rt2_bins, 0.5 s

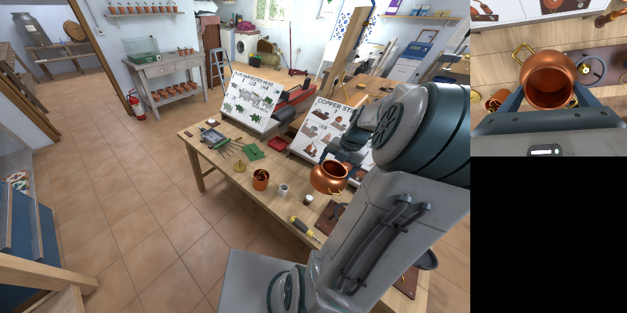R 481 -130 222, 0 0 -100, -58 -82 0, 94. Base. Camera 4 167 690, 70 15 -70, 21 -98 0

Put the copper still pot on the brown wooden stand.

0 85 85 122 128 128 60 61 128 128 128
